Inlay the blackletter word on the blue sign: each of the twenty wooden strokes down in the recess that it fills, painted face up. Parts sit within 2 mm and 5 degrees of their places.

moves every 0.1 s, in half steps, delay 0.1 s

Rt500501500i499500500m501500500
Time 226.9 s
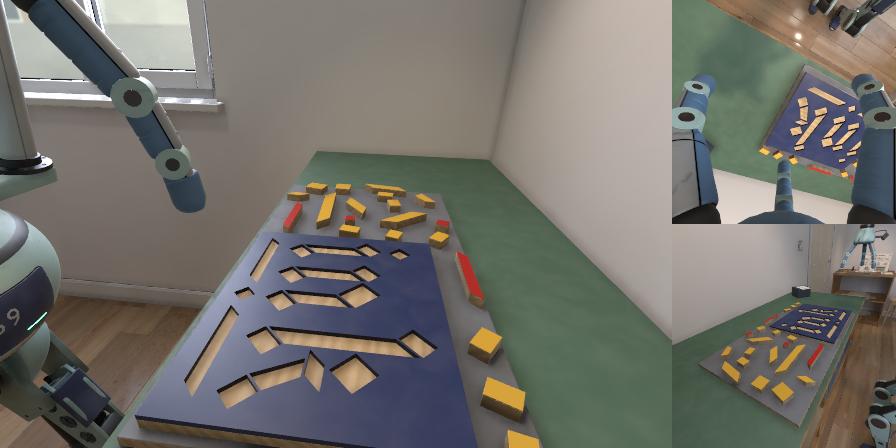C525 R460516291500600500518500598142t500418647i571541647m429541647e396416336

R508500501t500512500i490494500m510494500
R521502503500502500500
R545510503t500511499i491495499m509495499
R572524504500504500500t500507499i491495499m509495499
R596544507500506500500t500506500i490495500m510495500
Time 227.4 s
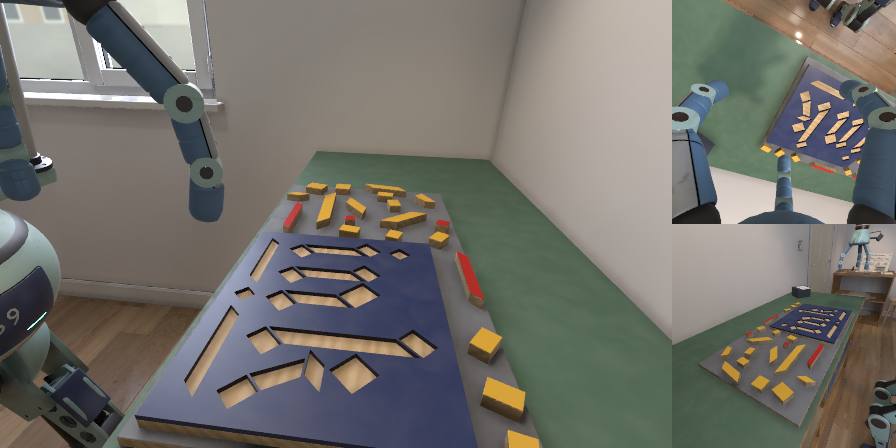C525 R467518292500600500519500598122t500431647i560534647m440535647e400417334

R611562510499508498500t500505500i490494500m510494500
R621576509499508498500t500506500i489494500m511494500
R620578511500508497500t500507500i490494500m510494500
R623584511500508497500t500508500i490494500m510494500
R623584511500508497500t500508500i490494500m510494500
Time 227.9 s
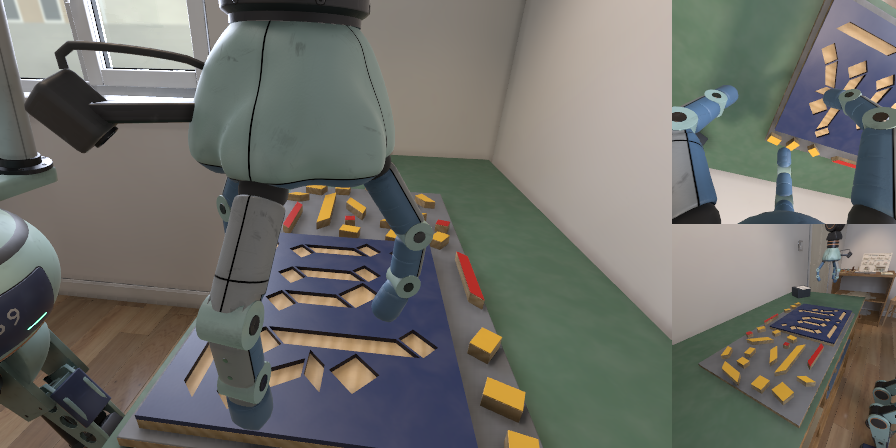C525 R498536294499600500526500596092t500441646i545526647m455526647e425432326

R621582509500508497500t500508500i490494500m510494500
R621582509500506497500t500509500i490494500m510494500
R613578509499506496500t500509500i490494500m510494500
R602574508499506496500t500512500i490494500m510494500
R579560506500506497500t500512500i490494500m510494500
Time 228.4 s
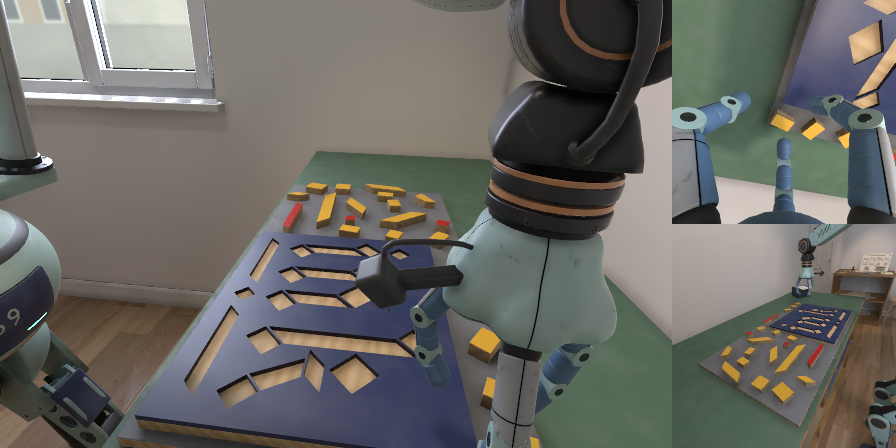C525 R530558297499600500533500595062t500454647i530518647m470518647e450465322

R551540504t500512500i496497500m504497500
R527518501t500512500i496498500m504498500
R510508499t500506500
R502502499499500498500t500508497i486492494m514492494
Rt500504500i499499500m501499500
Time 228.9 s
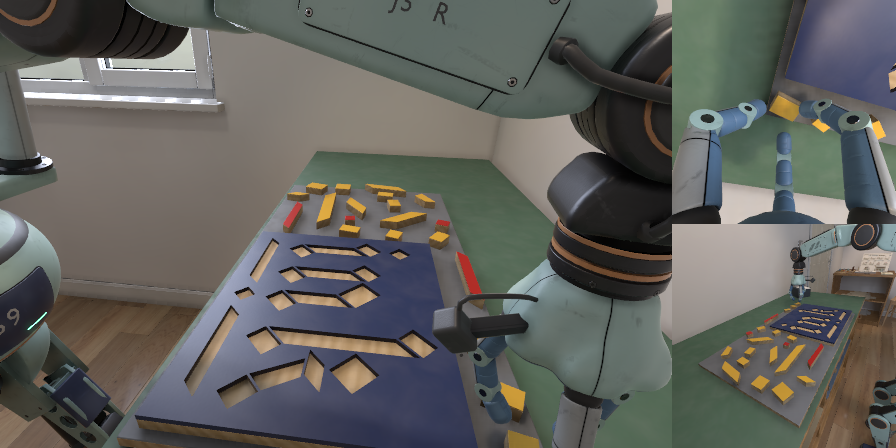C525 R540566298500600501535500594039t500470647i523513647m477513647e458488322

Rt500511497i488493495m512493495
R500508500t500501502i506503503m494503503
R498518501i505503502m495503502
R498526501t500496502
R500526500
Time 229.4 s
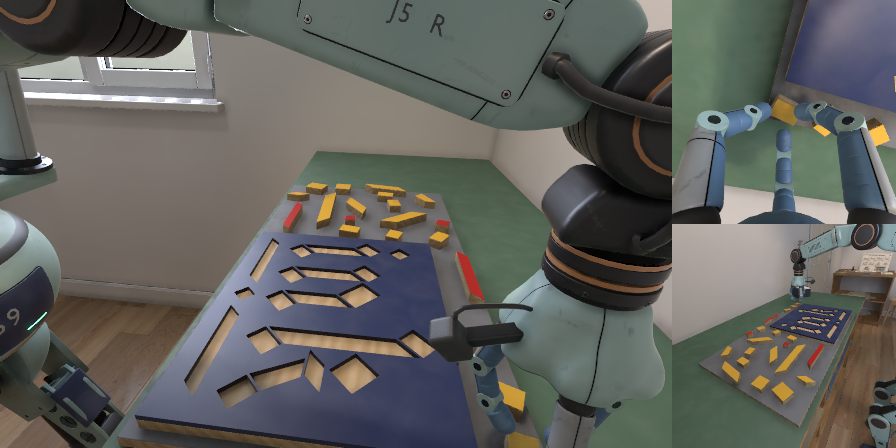C525 R540568298500600500535500594031t500475647i520511646m480511646e458488322

R500522500
R502512499
R500506500
hold
hold
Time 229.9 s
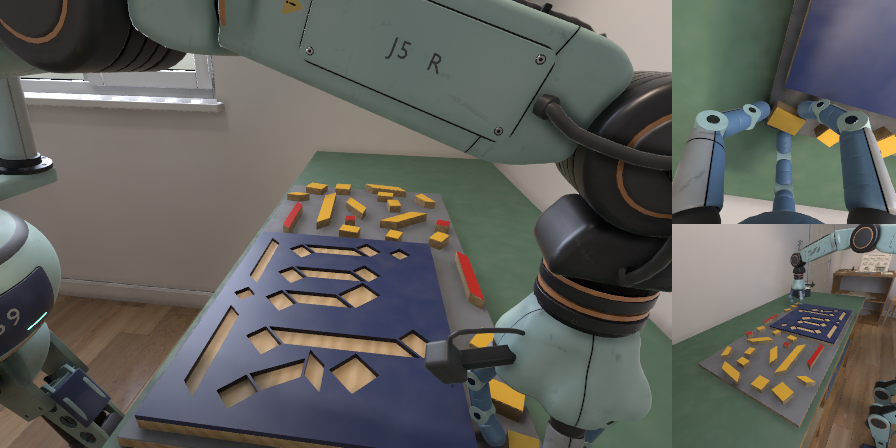C525 R540572298500600500535500594035t500474647i522513647m478513647e458490322

Rt500505500i496498500m505498500
hold
Rt500505500i495497500m505497500
Rt500506500i495497500m505497500
Rt500503498i496498498m504498498
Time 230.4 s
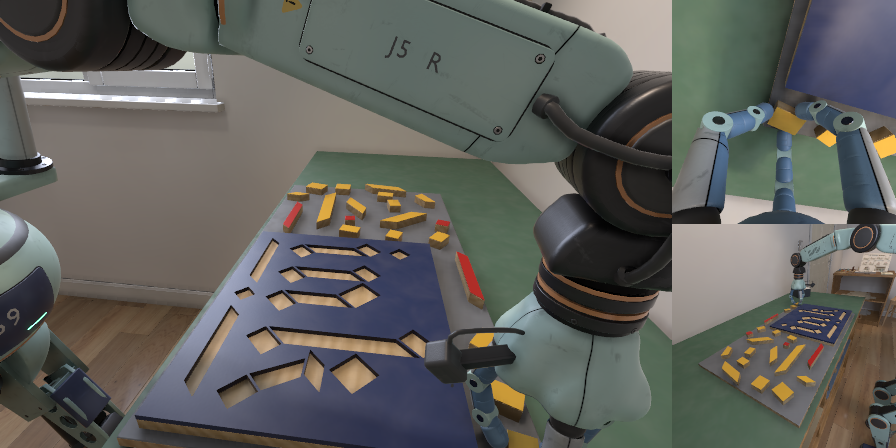C525 R539572298500600500535500594027t500479647i519511647m481511647e458490322

Rt500504498i495497497m506497497
R500498500t500502498i494498497
R500488500
R498476504500498500500
R494468518498492501500
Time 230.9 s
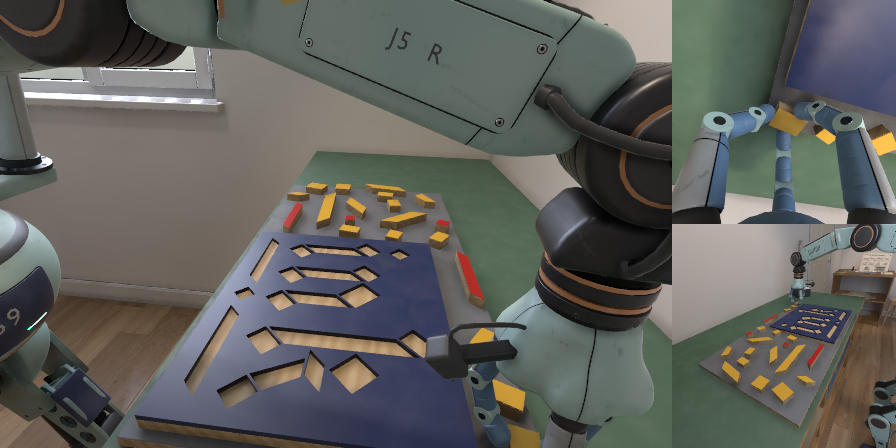C525 R539571298500600500534500594025t500481646i519510646m482510647e458489322

R487466537498484501500m505499498
R475478566498472501500
R463492589496462501500
R458498605494454502500m506499498
R454498616495448504500i494499498
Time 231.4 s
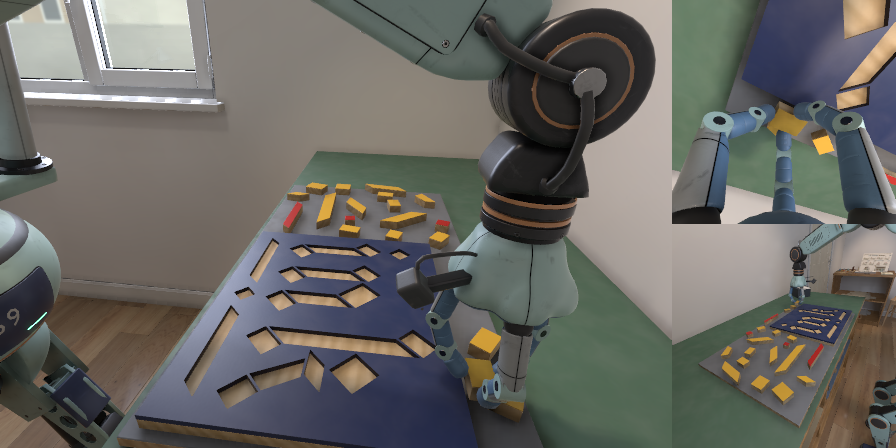C525 R533565314500600497510503599025t500481646i519510646m482510647e455471330

R453500617497448505500
R451500618497448505500
R453500617497448505500t500501500
R455498613497450505500
R460500600498456507500
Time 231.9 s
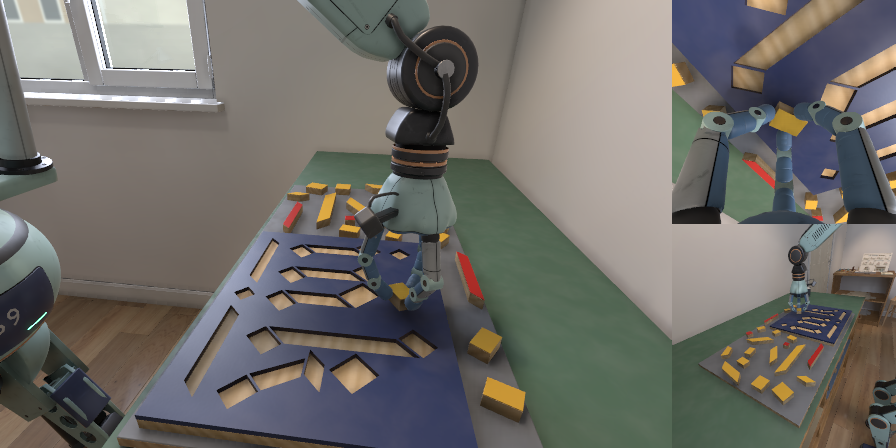C525 R520565346499600493461506592025t500481646i518510646m482510647e449455347

R466500587498464507500
R477500559498474504500
R484500537500484503500
R493500516
Ri494499498
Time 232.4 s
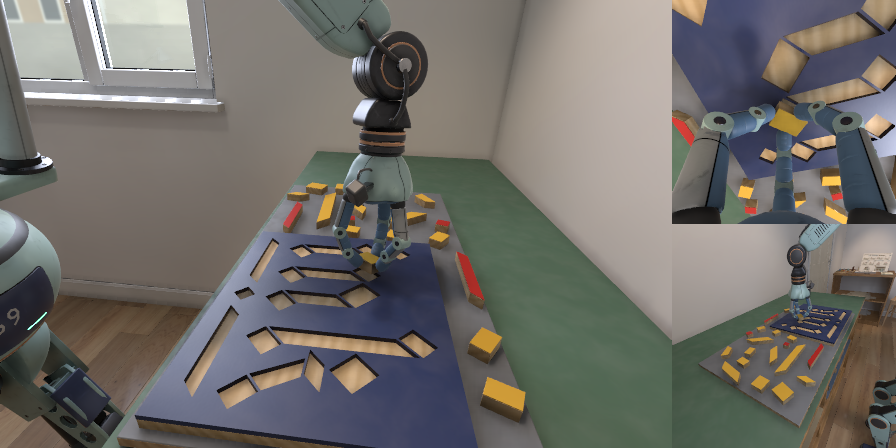C525 R513565364497599490438506579025t500481646i518510646m482510647e446451357

R500500500500500500500
hold
hold
R500502500501500502500
R497506500
R497508500
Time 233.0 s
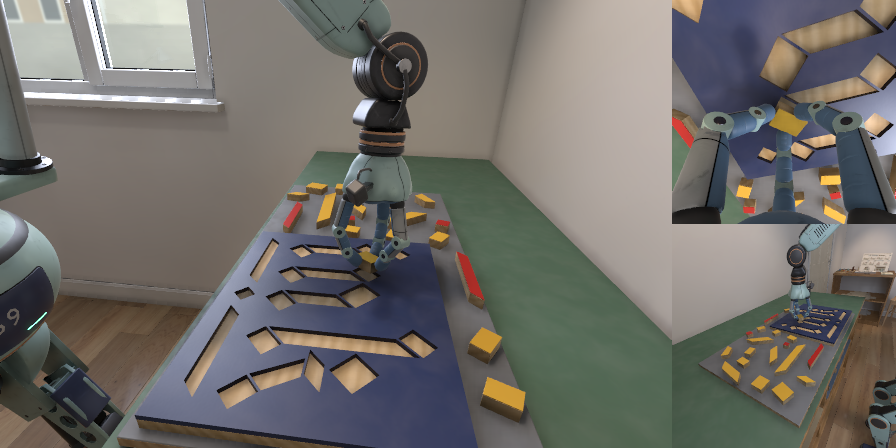C525 R513565364497600491438505579025t500481646i518510646m482510647e446451357

R500508500498502501500i494500498
R500508500
R500508500500500500500
R500506500
R500504500
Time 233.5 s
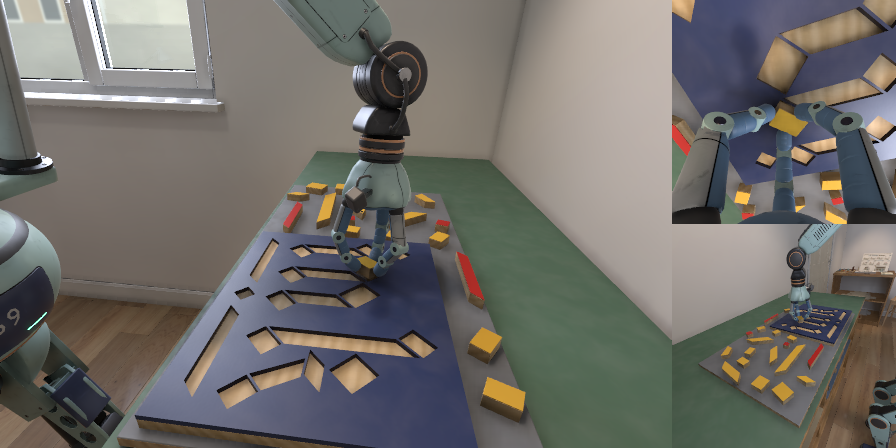C525 R513568364496599490439505579025t500481646i518511646m482510647e447453357

R500502503
R501502504502500499500i494499498
R500504503507500499500
R499504498511500498500
R499506496512500495500t500501500
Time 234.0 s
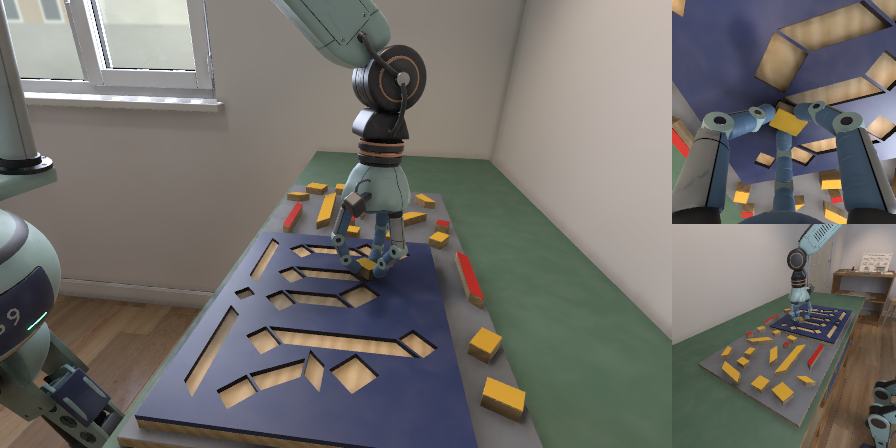C525 R513568364497600494439503579025t500481646i519510646m482510647e447453357

R498506494512500495500
R499502496
hold
hold
hold
Rt500500499i497500499m503500499
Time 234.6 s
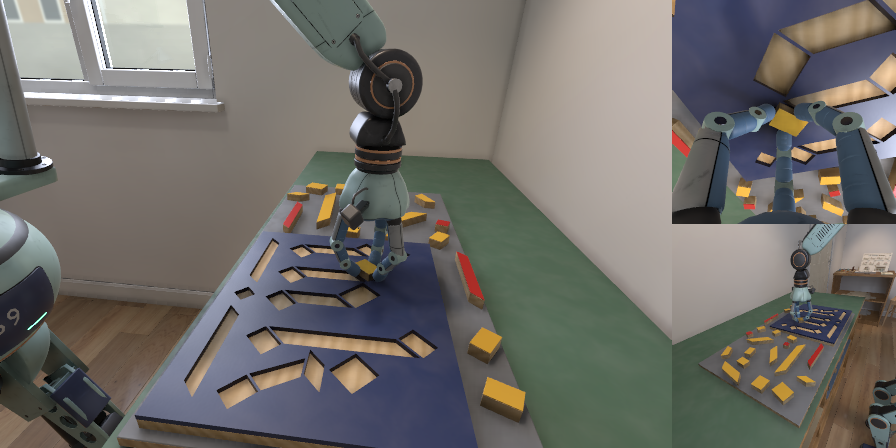C525 R513569364499600500439499579025t500481646i518511647m482510647e446451354

Rt500499500i499500500m501500500
Rt500498500i502501500m498501500
Rt500496501i504502500m496502500
hold
Rt500496500
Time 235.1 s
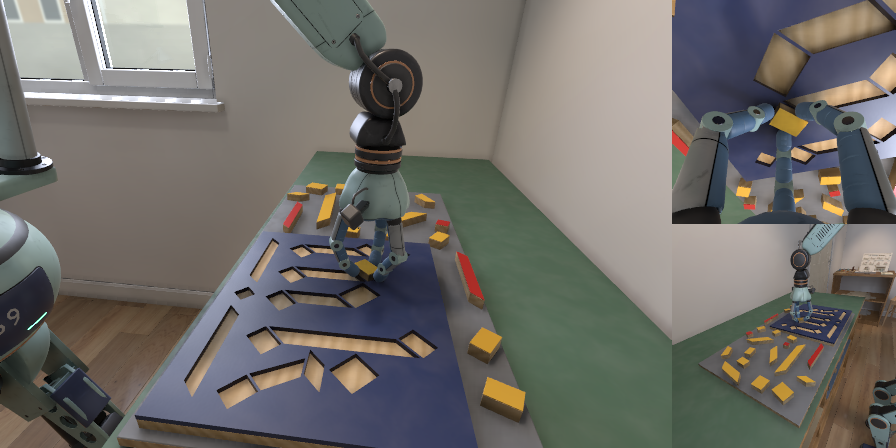C525 R513569364499600500439499579031t500478647i521512647m479512647e446451354

Ri500501500
hold
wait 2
R500496500
R500486500
R498478510500504500500
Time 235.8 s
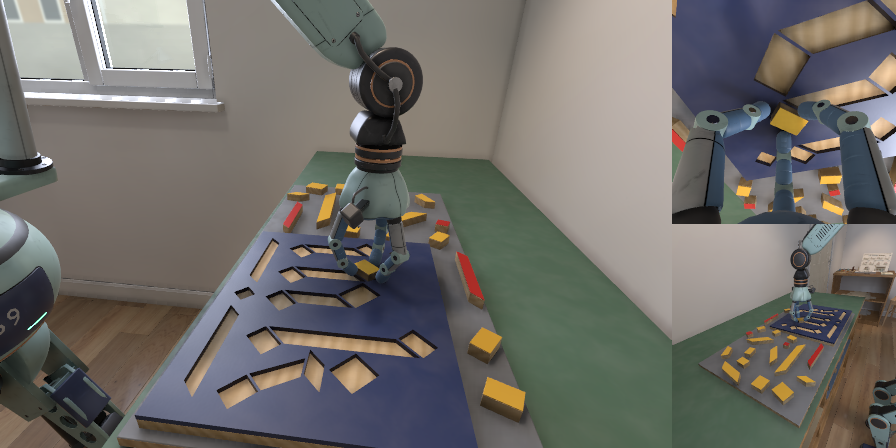C525 R513568364499600500439499579035t500475647i522513647m478513647e446451354

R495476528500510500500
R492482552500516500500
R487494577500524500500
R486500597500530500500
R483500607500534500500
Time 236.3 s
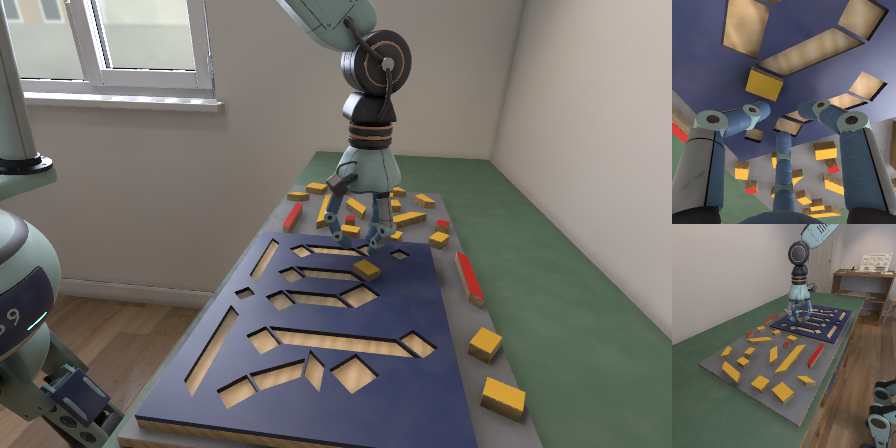C525 R510564377499600500452500588035t500475647i522513647m478513647e444449359

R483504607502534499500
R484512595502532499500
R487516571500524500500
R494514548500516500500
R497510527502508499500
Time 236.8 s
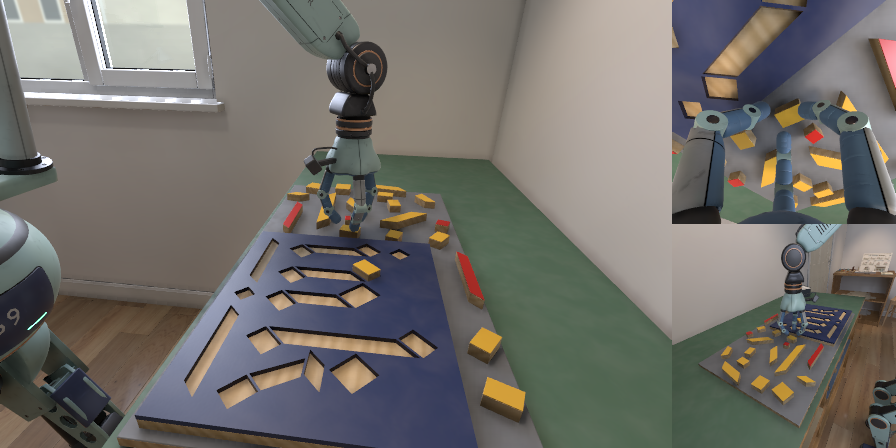C525 R506567402500600499478501598035t500475647i522513647m478513647e443452373

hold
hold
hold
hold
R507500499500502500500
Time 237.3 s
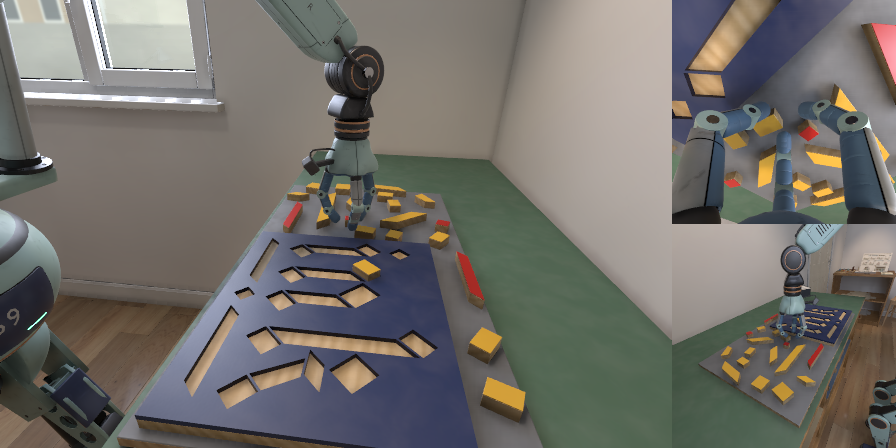C525 R506568404500600500479500598035t500475647i522513647m478513647e443453374

R514502498
R524502498500504500500
R531500500500506500500
R527500501
R518500500500502500500
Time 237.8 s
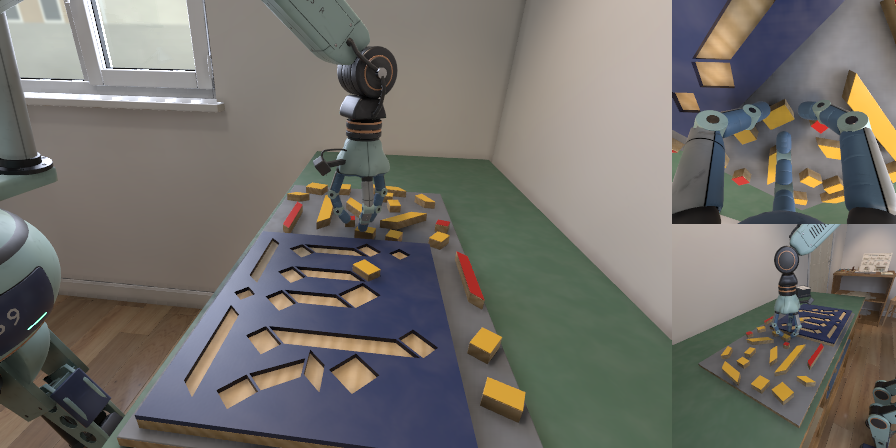C525 R512568403500600500483500599035t500475647i522513647m478513647e445456374

hold
R503500500
hold
hold
R500508500
R500516500
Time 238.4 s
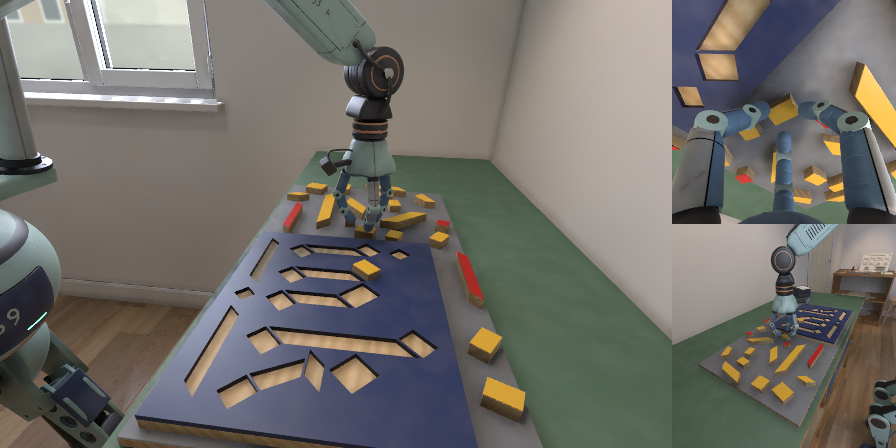C525 R514568403500600500483500599035t500475647i522513647m478513647e447458374

R500518500
R500516500
R500512500
R500508500
R500504500
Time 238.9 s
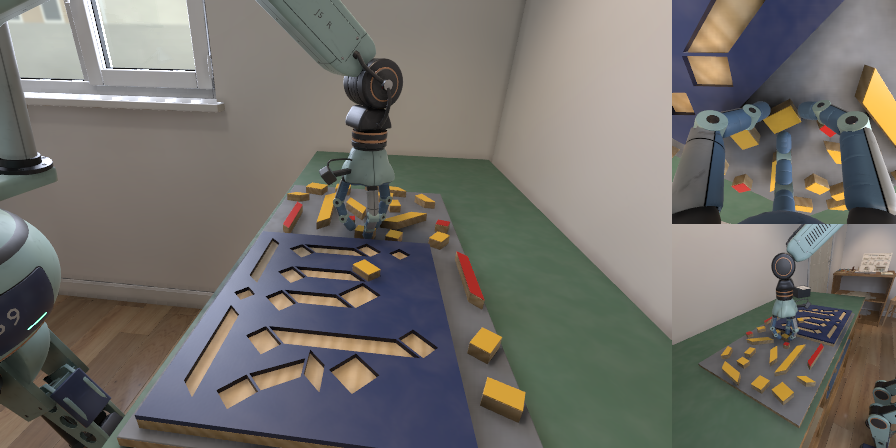C525 R513572403500600500483500599035t500475647i522513647m478513647e448460375

hold
hold
Rt500505500i496497500m505497500
hold
Rt500505500i496497500m505497500
Rt500501500m501500500
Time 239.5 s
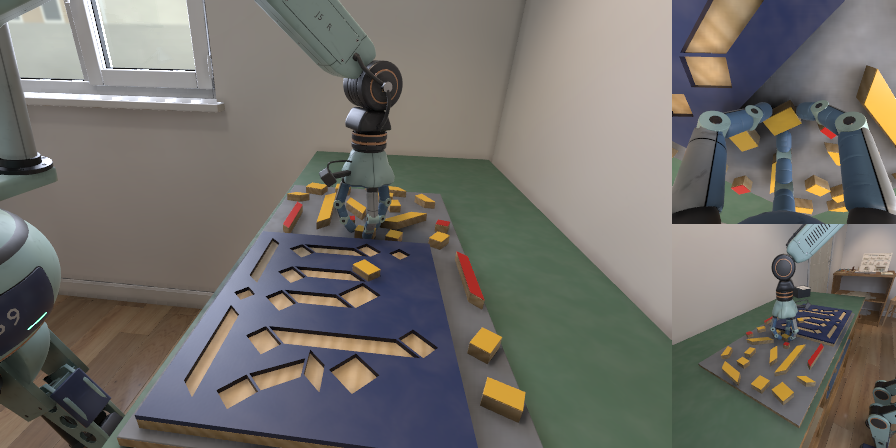C525 R513572403500600500483500599028t500478647i519511647m481511647e448460375

Rt500503499i496497498m505497498
Rt500504498i495497497m506496497
R500498500t500505498i495497498m507495497
R500488500t500505498
R497476497m505495498
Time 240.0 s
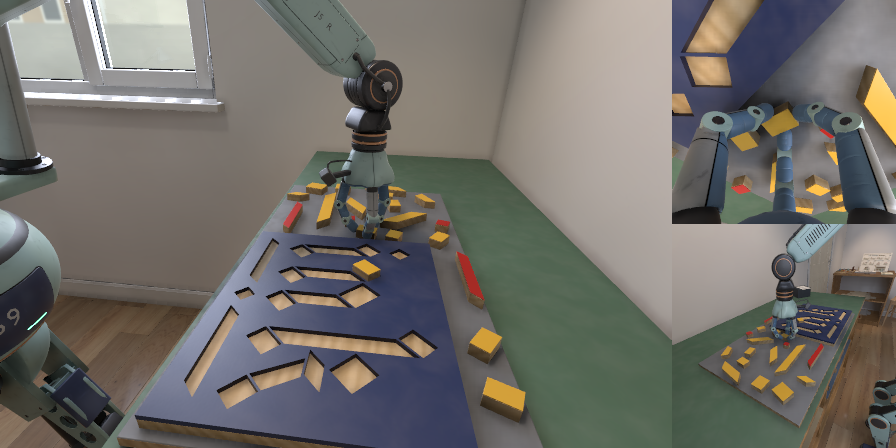C525 R513572403500600500483500599024t500479646i517509646m482511647e448460375

R488462492503506500500i498499499
R476454481503514500500
R459466467504524499500
R444486456506530500500
R434496448507536502500t500504499i498500500m504495498
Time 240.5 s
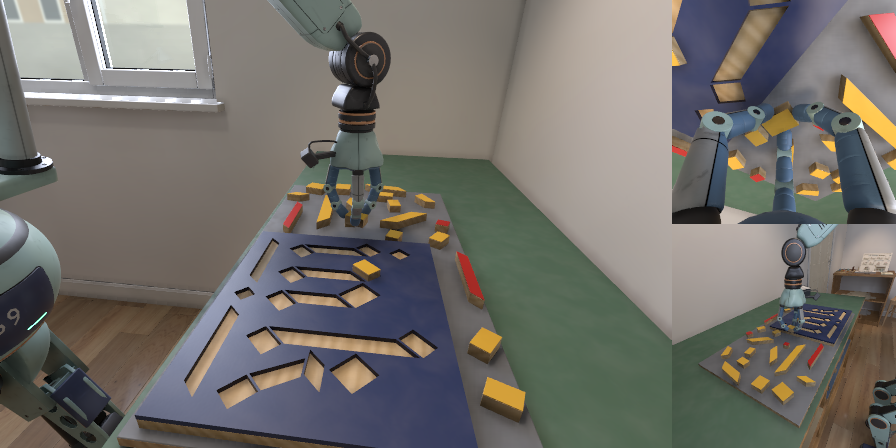C525 R506563398501600503497497600024t500479646i517509646m482511647e442450370

R429498445508540501500
R430500446507538499500
R436502453507534502500
R449506462505528503500
R467512473503520503500
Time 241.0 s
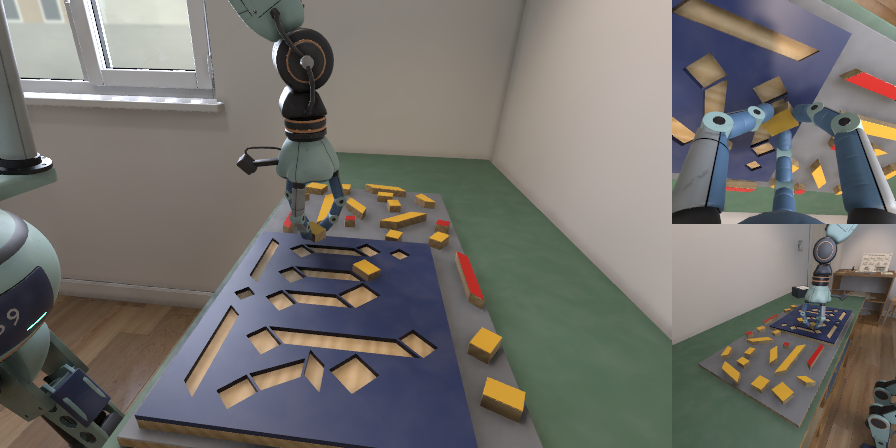C525 R487563384503599510533490594024t500479647i516510646m482510647e431435360

R483516486501510502500
R496514495
R500508500
hold
hold
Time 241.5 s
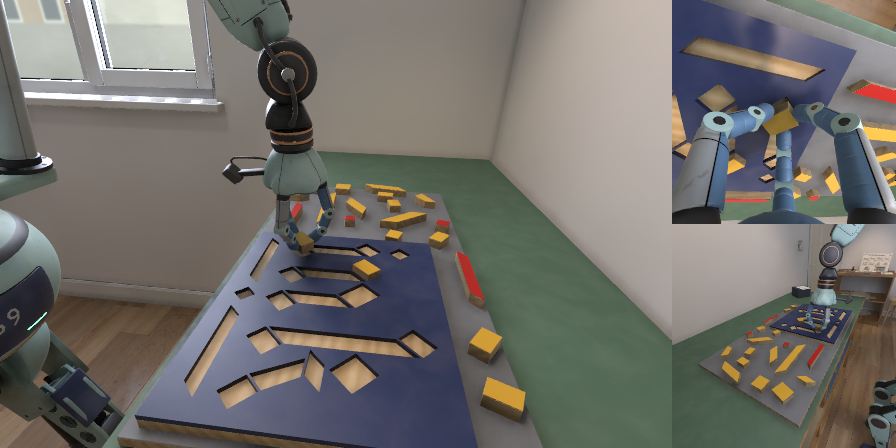C525 R485566382503599510537489592024t500479647i516510646m482510647e432435359

R500502500497500500500
R498504501496498498500t500504498i500499499
R498506501496498498500
hold
R500504500
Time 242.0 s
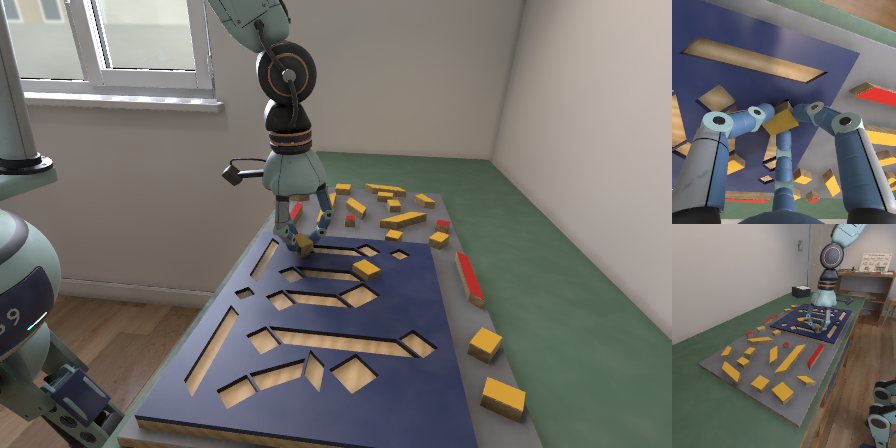C525 R485567382504600508536492593024t500480646i517509646m482510647e432436360

R500506500
R500506497
R499502496497500500500
R500502500493500501500
R500504503490500503500
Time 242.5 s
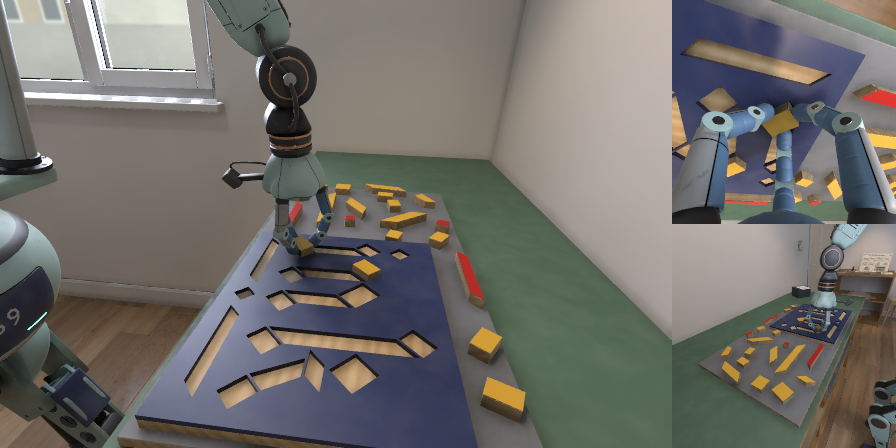C525 R485568381504600505536494593025t500479646i517509646m482511647e433437361

R501506504488500505500
R502506506488500505500
hold
R500500500497500500500
Ri498500500
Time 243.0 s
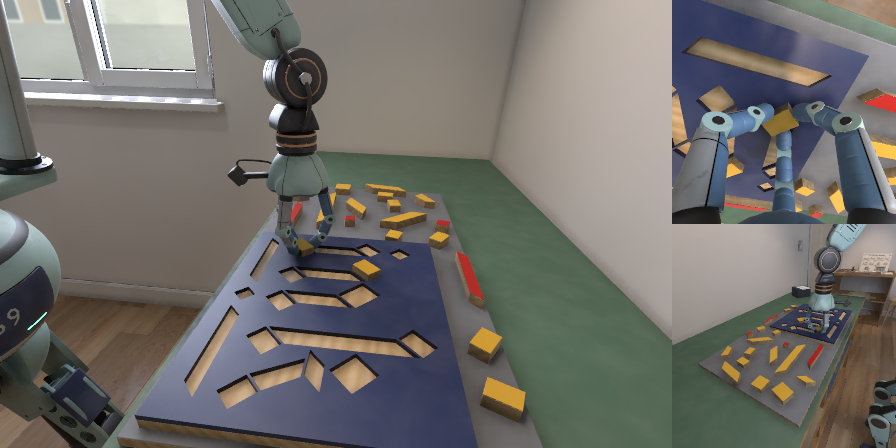C525 R485569382501600498536502593025t500479646i517509646m482511647e434439364

R500500500
Rt500503499i499500500m504496498
Rt500501500m501499500
Rt500499500i501500500m499501500
Rt500497500i503501500m497502500
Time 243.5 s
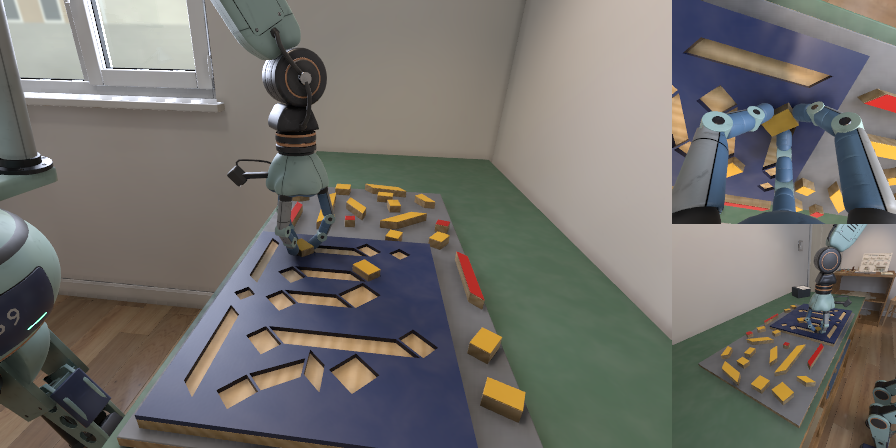C525 R485569382501600497536502593025t500479647i517509646m482511647e434438364

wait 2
Ri502501500m498501500
Ri502501500m499500500
Ri502502500
hold
R500498500t500499500
R500490500
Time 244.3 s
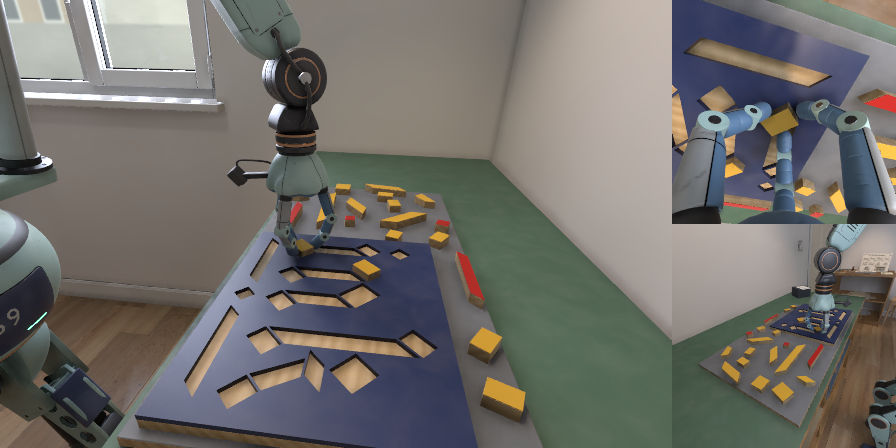C525 R485569382501600497536502593033t500476647i521512646m478513647e434438364

R498482504
R498478520500504500500
R497480539500508500500
R495488568500512500500
R495496589503518500500
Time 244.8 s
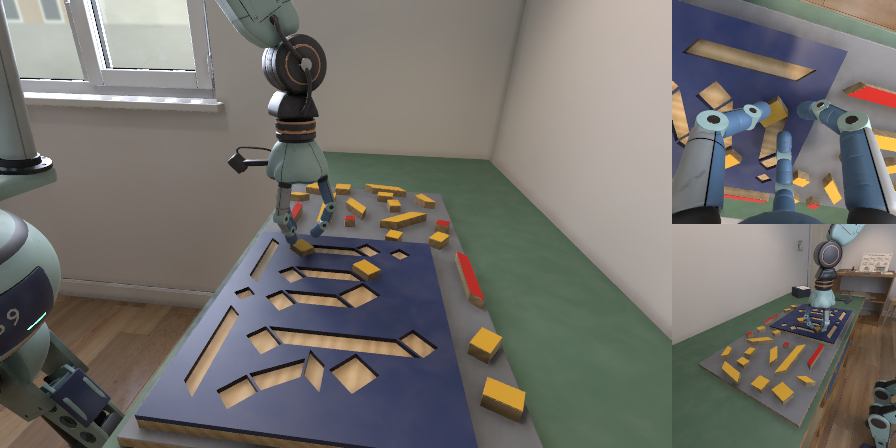C525 R484564388501600497540502591034t500475647i522512646m478513647e431437367

R492500602503522500500
R492500610503522500500
R490500617503522500500
R490500614503524500500
R490500614503524500500
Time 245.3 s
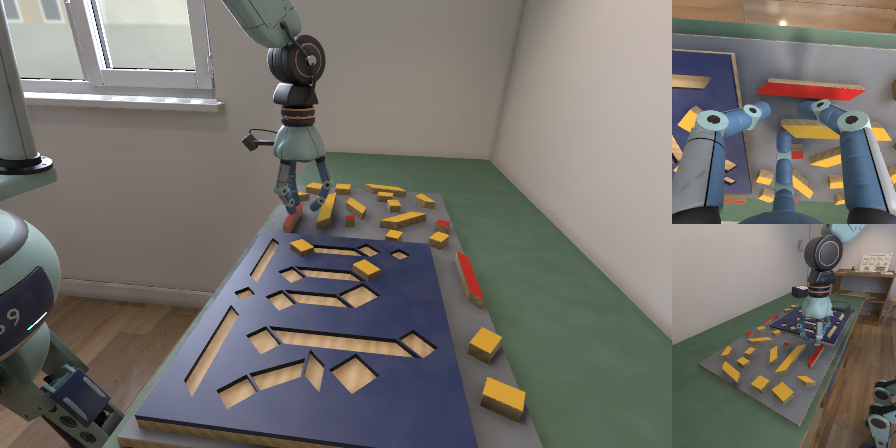C525 R482564415500600498556501583034t500475647i522512646m478513647e431441379

R490502611503522500500
R491508603503520500500
R493514587503518500500
R497516564503512500500
R497514537502508499500
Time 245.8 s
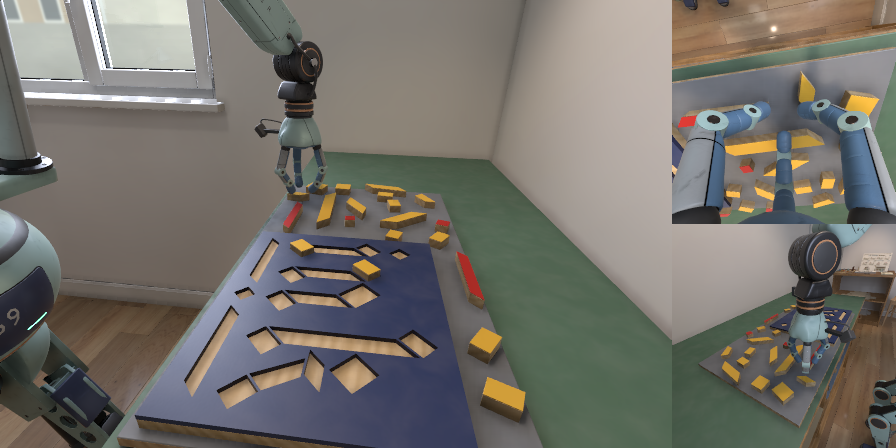C525 R480566444500600499572501569034t500475647i522512646m478513647e431451394

R497508515
hold
R500500500
hold
Rt500503500i498499500m503498499
R500508500501500502500t500503499i497498499m506497498
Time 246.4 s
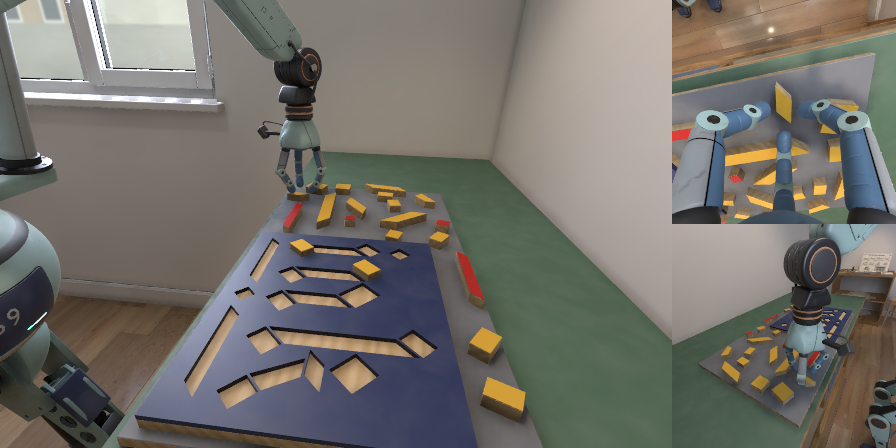C525 R479568449500600500575500567033t500475647i521512646m479512647e431454397

R500514500t500502500i498499500m502499499
R500518500t500502499i497499499m504498498
R500518500t500500501i500500501m499501501
R500514500t500502499i498499499m503498499
R500508500t500503499i497498499m503498499
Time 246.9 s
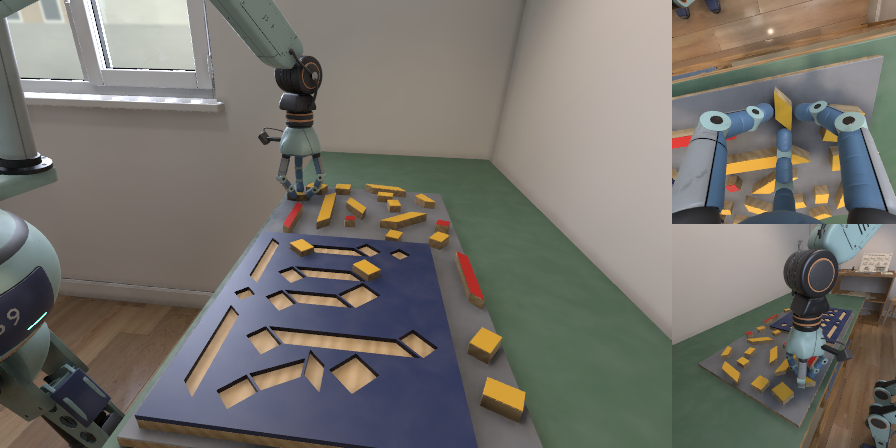C525 R479572449499600500575500567027t500478646i519511646m482511646e433456398

Rt500500501i500500501m499500501
Rt500499501
Rt500498501
Rm498501500
Rt500505500i495497500m505497500
Rm505497500
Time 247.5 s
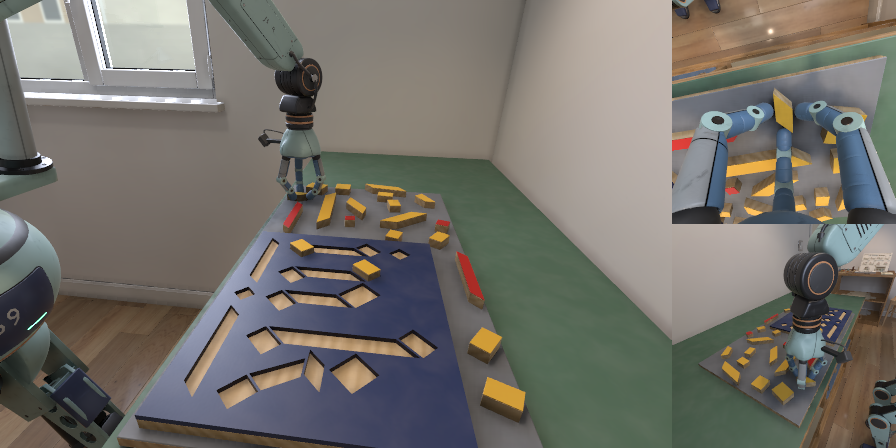C525 R479572449499600500575500567027t500478647i519511647m481511647e433456398

Rt500505500
Rt500501500i499499500m505497500
Rt500502499i497498499m502499499
Rt500505498i493496497m505497497
R500498500m504498497
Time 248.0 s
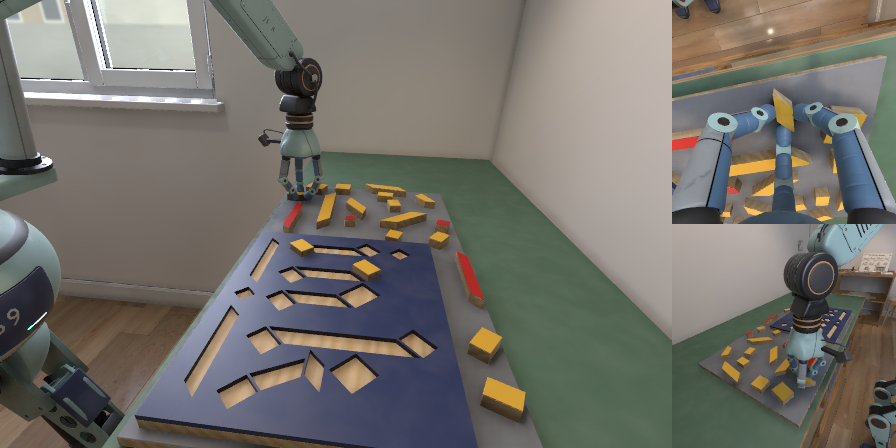C525 R479572449499600500575500567018t500482647i516510647m487507647e433456398

R502488499i493495496m504499498
R502476496i494495497m503500499
R502462480500506500500m503501499
R503456463500512500500
R508468438498520501500
